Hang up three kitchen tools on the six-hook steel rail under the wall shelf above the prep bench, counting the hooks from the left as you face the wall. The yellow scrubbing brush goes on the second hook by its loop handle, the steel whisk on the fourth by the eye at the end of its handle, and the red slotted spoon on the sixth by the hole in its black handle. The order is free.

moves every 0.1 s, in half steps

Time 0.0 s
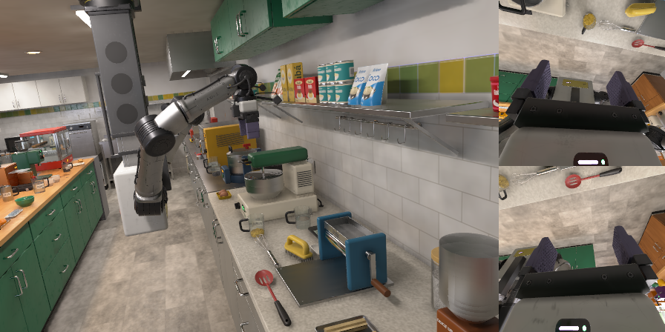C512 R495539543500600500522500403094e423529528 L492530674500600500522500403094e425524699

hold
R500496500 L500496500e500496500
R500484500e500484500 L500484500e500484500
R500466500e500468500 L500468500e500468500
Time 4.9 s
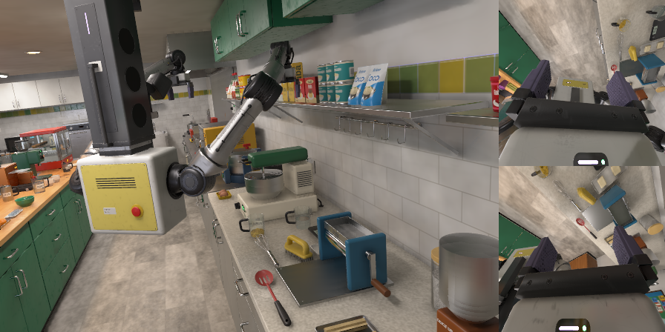C512 R533517624501600501595499470094e510506552 L418506687500600500595500470094e363500642

R497586486505496490500
R498596484507496489500
R496602479507494489500
R494604477507494491500
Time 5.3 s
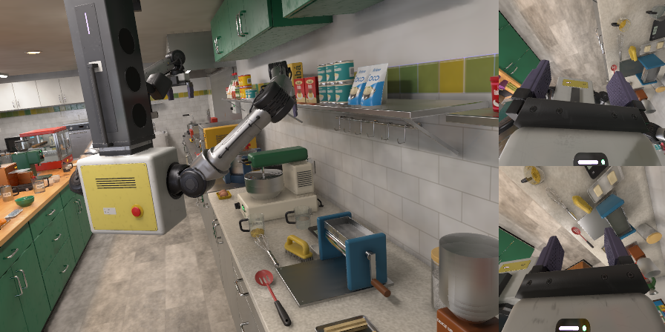C512 R533537620509599505596493473064e518516540 L418506687500600500596500470094e363500642

R495604475507494491500
R495604473505492490500
R495602471505490492500
R495600471507490495500
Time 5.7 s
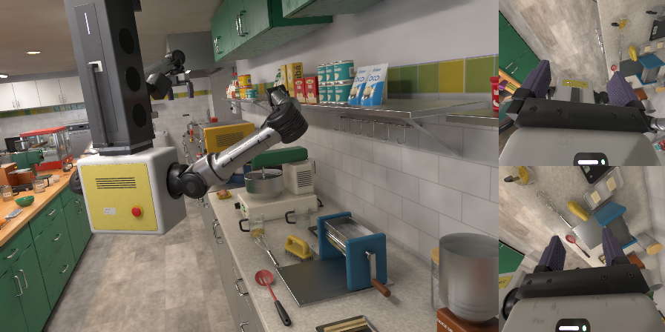C512 R532560614515598511597487478062e526533530 L418506687500600500596500470094e363500642

R493600469505490494500e523586456
R491602469504488496500e499548450
R492600465504486496500e484522442
R492600463504486498500e474500443
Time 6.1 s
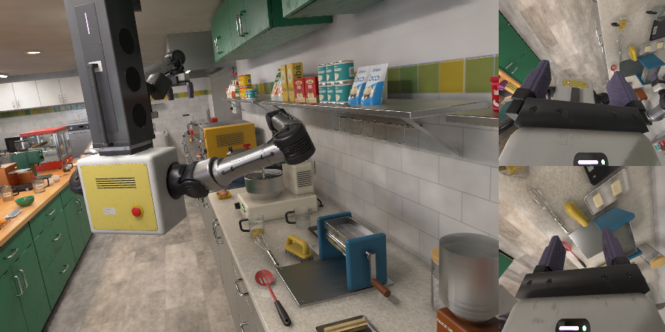C512 R530581608518597517598485487062e528546519 L418506687500600500596500470094e363500642

R492600461504486500500e470490445
R492600459504484500500
R492600459504484500500
R492598459504482502500
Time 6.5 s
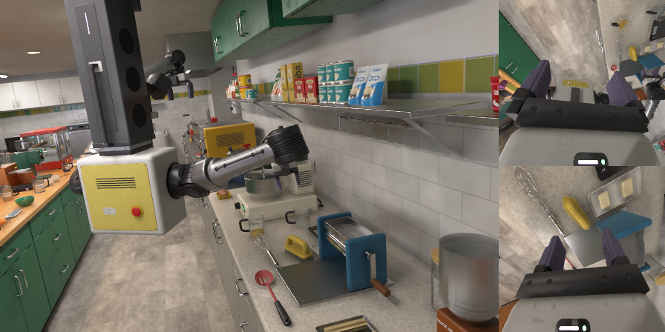C512 R528603600515596522599485498062e522543509 L418506687500600500596500470094e363500642

R492598459504480504500
R492596459503480506500
R490598457503480508500
R490598457503478510500
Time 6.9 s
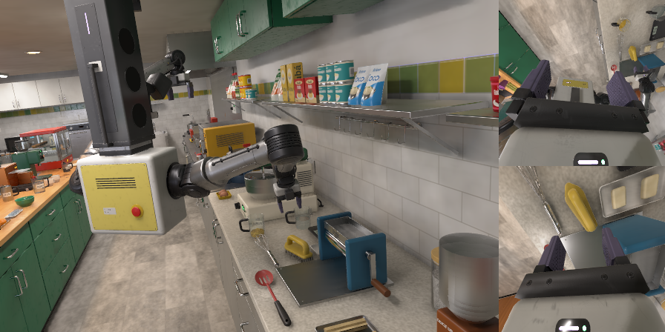C512 R526624591507596526599489512062e519543506 L418506687500600500596500470094e363500642

R490596457503476512500
R492592459503478512500
R494582463503480512500
R495566471503482510500e513522507
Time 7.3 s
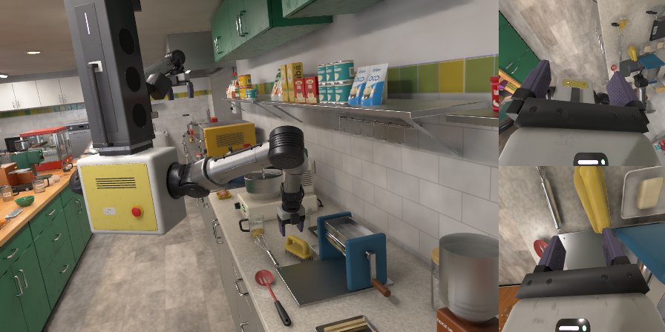C512 R524644583494596529596498528062e522546508 L418506687500600500596500470094e363500642

R498536484501490506500
R499512494
R500500500500500500500
hold
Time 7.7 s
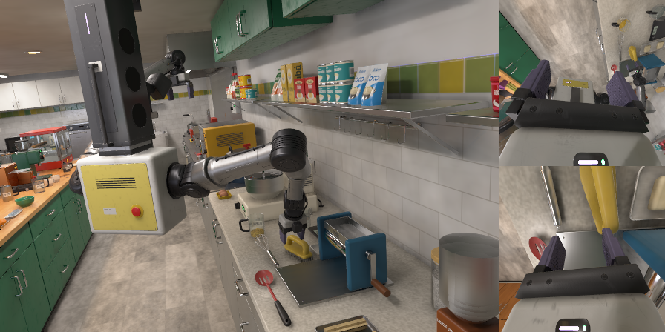C512 R524648580490595529595500532062e523548508 L418506687500600500596500470094e363501642

hold
R503502524500504500494
R507508547500506500500
R520512562500510500500
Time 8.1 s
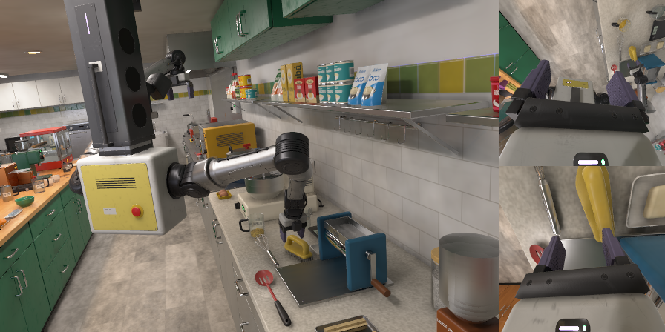C512 R525649587491595530596500530062e525551511 L418506687500600500596500470094e363501642

R534516560500512500500
R537522546500512500500
R532530525500508500500
R519532508
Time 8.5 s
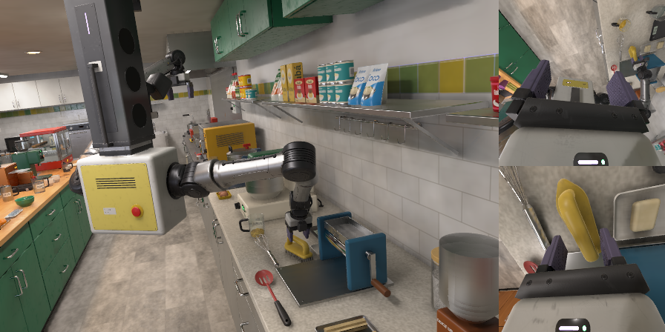C512 R532655595493595530597500523056e530559517 L418506687500600500596500470094e363501642

R508532499
R500532496
R500528496
R500516498
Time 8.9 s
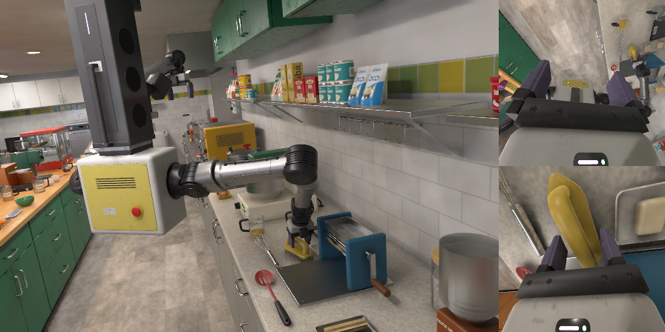C512 R533661594493595530597500523056e532562520 L418506687500600500596500470094e363501642

hold
hold
R500500500500502500460
R500500500500502500460
R500500500500500500460
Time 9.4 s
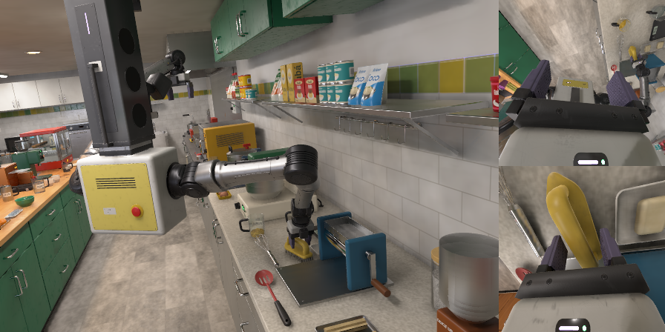C512 R533661594493595530598500522056e532562520 L418506687500600500596500470094e363501642

hold
R500500500500500500460
R500500500500500500460
hold
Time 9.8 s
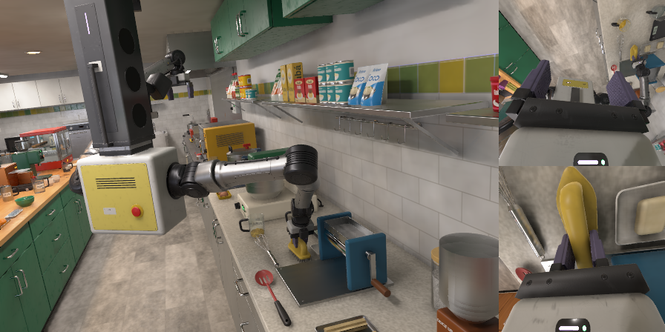C512 R533661594493595530598500522026e532562520 L418506687500600500596500470094e363501642

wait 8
R500500498
hold
hold
hold
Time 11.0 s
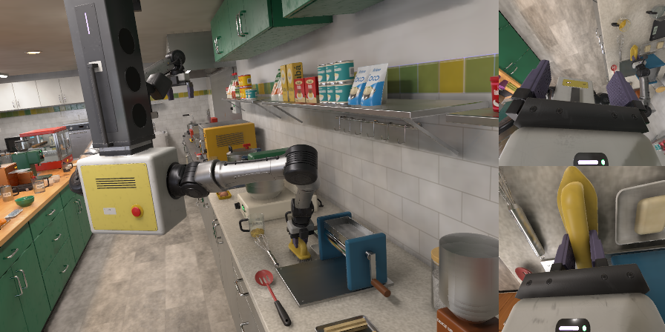C512 R533661594493595530598500522026e532562520 L418506687500600500596500470094e363501642

R500482502
R500464504502502500500
R496446516510506501500
R493440529520512504500
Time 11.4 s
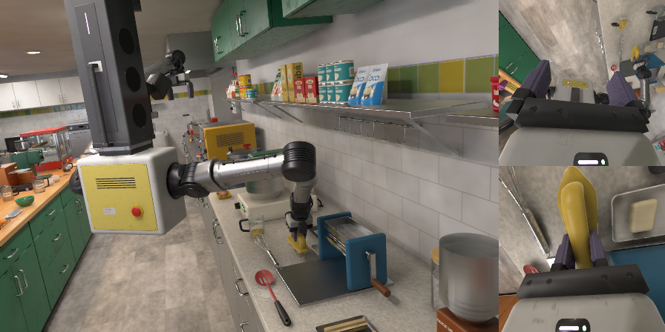C512 R532653596494594535598500519026e530559518 L418506687500600500596500470094e363501642

R494432542526516505500e485486474
R495430548530520505500e485492472
R497430552532518503500
R503430553532518503500
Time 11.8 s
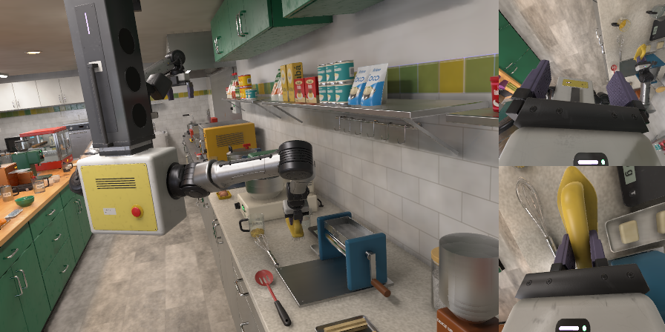C512 R531638607497584555600500506026e527556513 L418506687500600500596500470094e363501642

R511432553532516503500
R514434556534514502500
R518436558534514500500
R522436559534512502500
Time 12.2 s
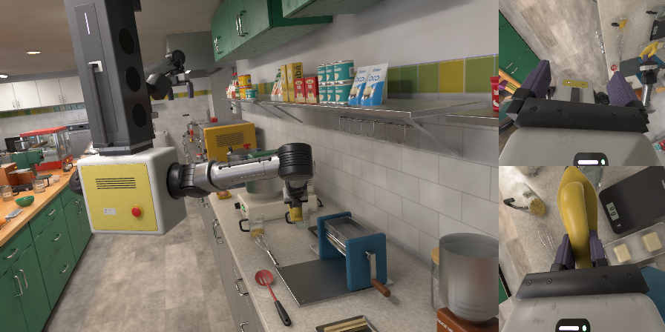C512 R535624619503568573600501495026e527557511 L418506687500600500596500470094e363501642

R530436557534510502500
R536436558536510500500
R540438558536508498500
R544438559536506500500
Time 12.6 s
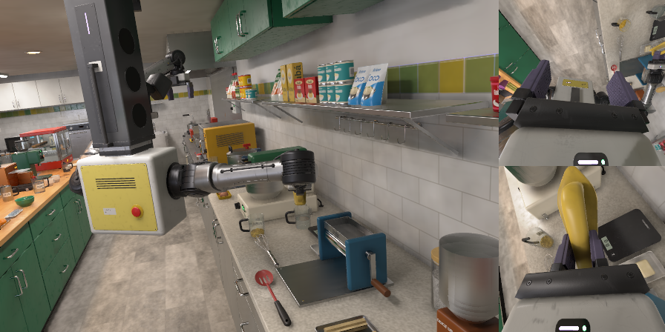C512 R542611631508547588599503489026e529562513 L418506687500600500596500470094e363501642

R551438556536504500500
R553438556536502500500
R555442550534502500500
R554446544530500499500
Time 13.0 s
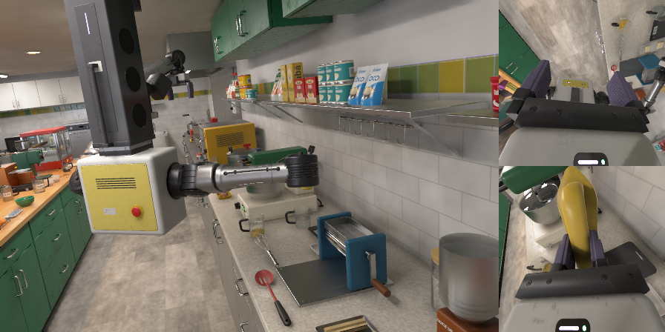C512 R553599643509523597599506489026e532567520 L418506687500600500596500470094e363501642

R556446542530498499500
R563440547532496499500
R569434547536496502500
R572432546536494502500
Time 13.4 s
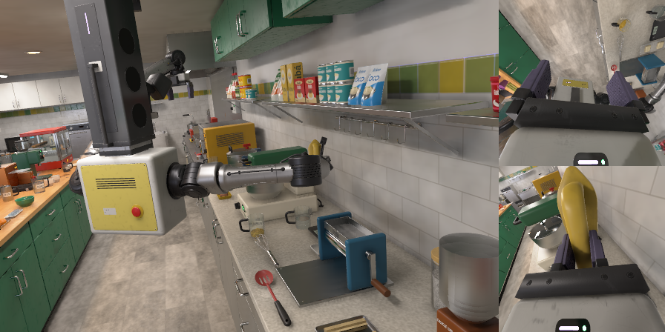C512 R567586652506500600599509494026e536569529 L418506687500600500596500470094e363501642

R570434539534492504500
R567438535532492503500
R559444530528492505500
R550450525522494504500
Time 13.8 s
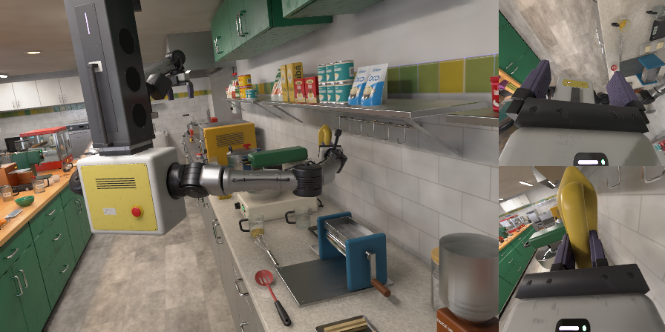C512 R580574659499479598599512503026e539580542 L418506687500600500596500470094e363501642

R537464516516496502500
R517484508508498501500
hold
hold
hold
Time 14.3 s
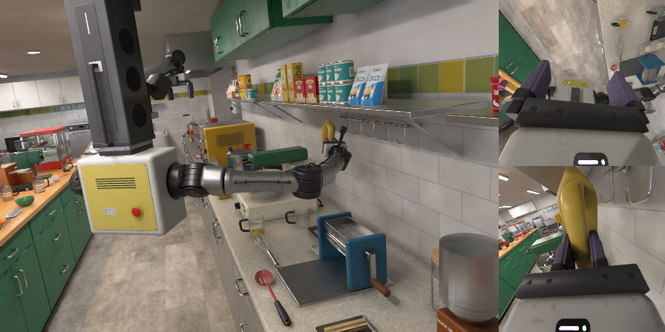C512 R583570661498474596599512505026e539583548 L418506687500600500596500470094e363501642

hold
R528498503
R554498506
R564498507
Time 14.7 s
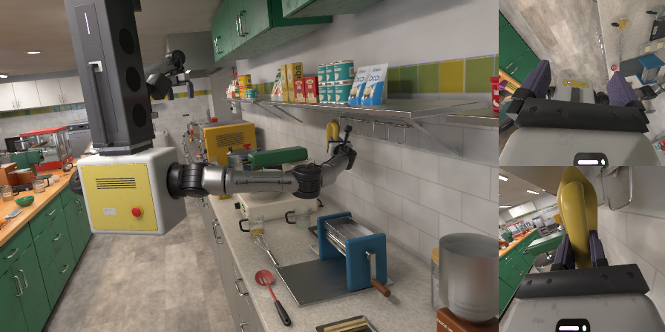C512 R590570661498474596599512505026e539584552 L418506687500600500596500470094e363501642

R559500508
R551498509
R537498508
R526504505
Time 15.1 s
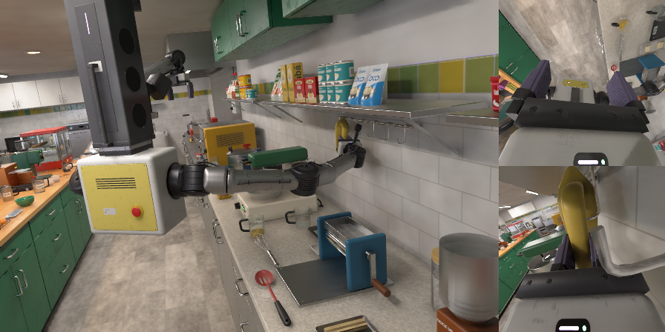C512 R600570663498474596599512505026e539585564 L418506687500600500596500470094e363501642

R516510504
R508512503
R504510498
R502508500
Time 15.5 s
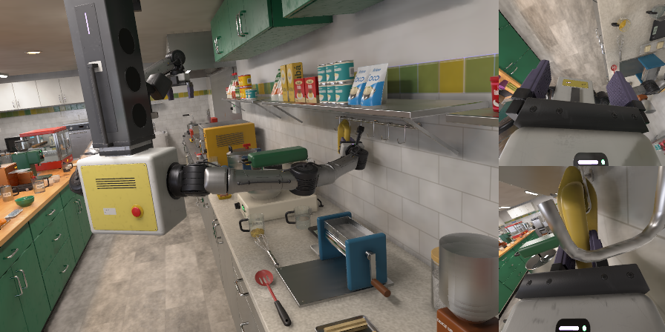C512 R602572663499473596599512505026e538586568 L418506687500600500596500470094e363501642

hold
R498502502
hold
R498502500498500500526
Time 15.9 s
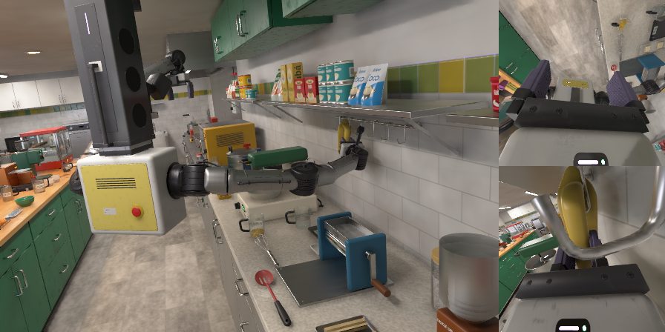C512 R602572663499473596599513505026e538586568 L418506687500600500596500470094e363501642

hold
hold
hold
hold
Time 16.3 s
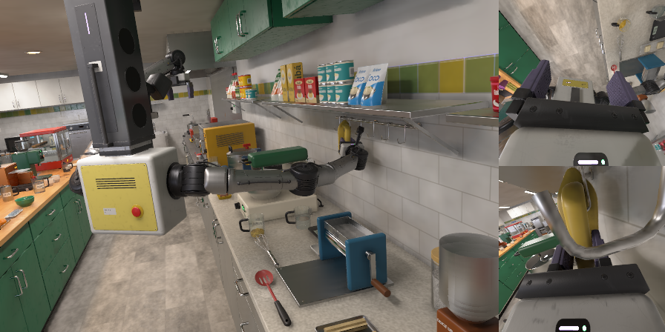C512 R602573663499474597599513505036e538586568 L418506687500600500596500470094e363501642

hold
hold
hold
R500500496
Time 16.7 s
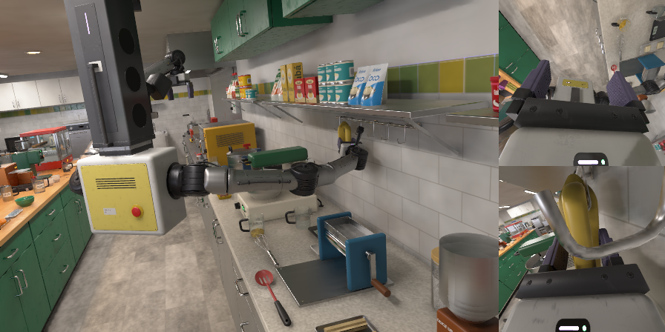C512 R602573663499474597599512505052e538586568 L418506687500600500596500470094e363501642

R502504478
R502508458
R501510448
R498510445
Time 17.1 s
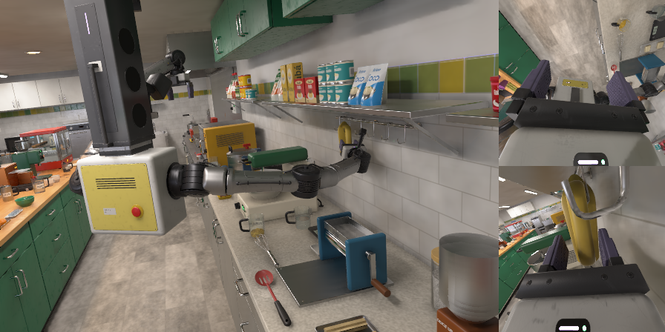C512 R602574654499474597599513505052e539586560 L418506687500600500596500470094e363501642

R488508440
R477504435500498500508
R464500440
R459498451
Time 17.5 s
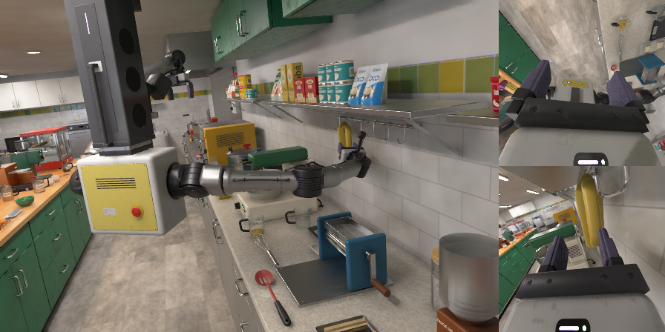C512 R596575642498474597599513505052e539581543 L418506687500600500596500470094e363501642

R471498473500500500500
hold
hold
hold
hold
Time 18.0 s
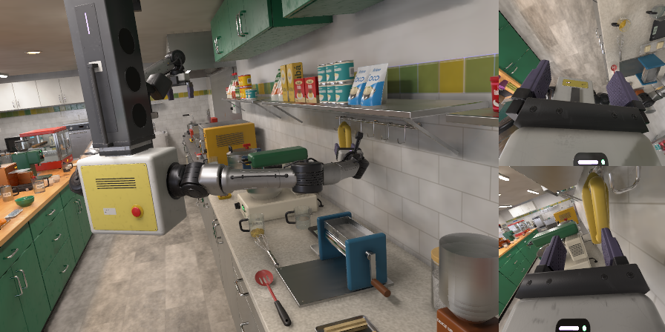C512 R594575639498474597599513505060e538576537 L418506687500600500596500470094e363501642

hold
R483510492490504497500
R463520486481508494500
R448532479473510491500
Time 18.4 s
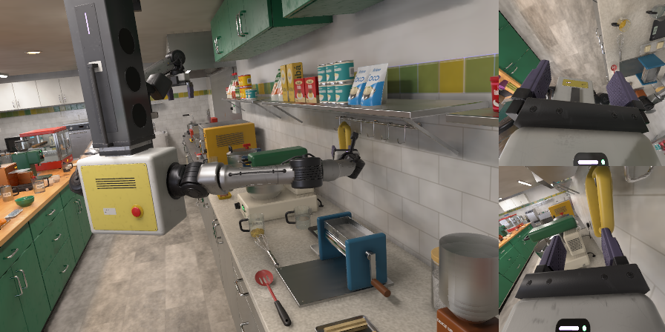C512 R589578638502483599600510500060e537571532 L418506687500600500596500470094e363501642

R438540477469512491500e478438441
R432544473465512490500e474444441
R432546473465512492500e473450447
R433552471464512494500
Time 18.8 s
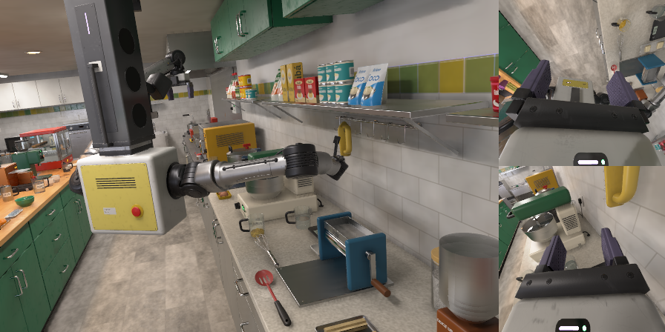C512 R575587632511507599599502489060e532559520 L418506687500600500596500470094e363500642

R431556471464510496500
R429558470462508498500
R431558471462508498500
R431562469462506500500
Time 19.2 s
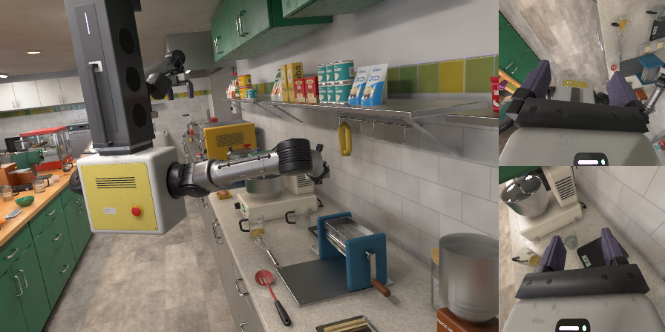C512 R560600626518534592598497482060e527554512 L418506687500600500596500470094e363500642

R431564467464504500500
R433566467462504502500
R435564467462502502500
R439566468461500504500
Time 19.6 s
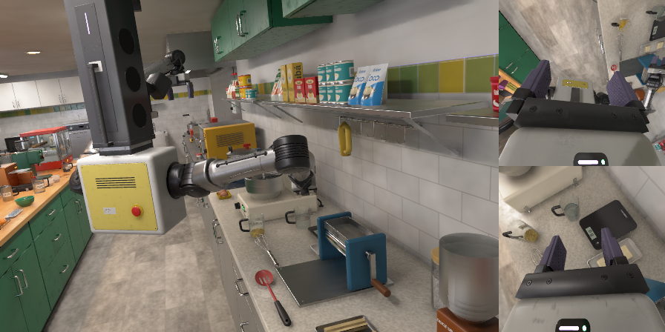C512 R546613618519558579598493481060e524551509 L418506687500600500596500470094e363500642

R439566468461500504500
R441564466461498504500
R443560466463496504500
R447560466463496504500
